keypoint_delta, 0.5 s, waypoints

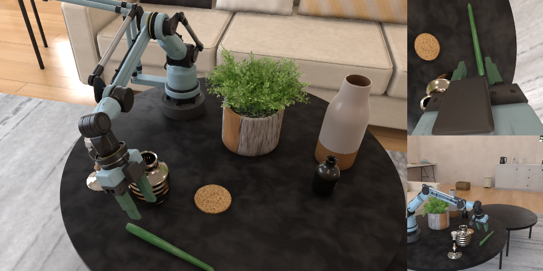R -139 624 512, 37 91 -21, -50 0 -87, 46. Camera 1159, 0 63 77, 100 0 0

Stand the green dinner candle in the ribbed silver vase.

R607562432504498500507497499
